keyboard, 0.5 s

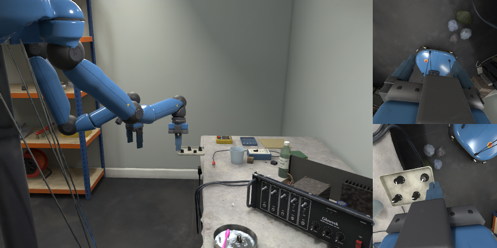R -41 541 1404, -1 97 -26, -100 0 6, 1. L -263 531 1455, 0 100 0, 59 0 -80, 94. Base. Camera 1393, 0 28 96, 100 0 0

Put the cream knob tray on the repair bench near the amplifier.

R> x1 B -11 -119 2.3
